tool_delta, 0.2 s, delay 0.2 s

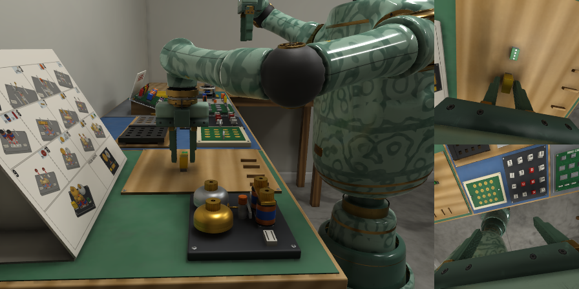R 91 -37 1145, 0 100 0, -6 0 100, 110. L -72 234 737, 0 100 0, 100 0 5, 29. Base. Camera 266, 0 27 96, 100 -1 0

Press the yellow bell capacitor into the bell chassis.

L500500501500500500471 B500500500
